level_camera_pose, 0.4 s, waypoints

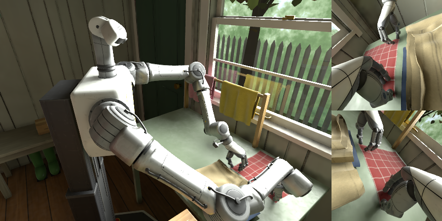R 480 783 626, 0 100 1, 31 -1 95, 20, tips 17 39 131, 24 74 134, 6 76 134, -11 76 131. L 358 782 821, 0 100 -1, -90 1 44, 23, tips 17 -37 131, 25 -77 135, 6 -77 134, -11 -76 132. Base. Camera 1598, -1 46 89, 100 2 0
R620696406500600501531499595020t500500500i500500500m500500500r500500500 L590696455500600499410501544023t500500500i500500500m500500500r500500500 B500500500

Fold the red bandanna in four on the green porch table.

R620696406500600500531500595035t497488503i501502502m500500502r500499500 L589696455500600500410500544033t498511503i500502501m500502501r500501500
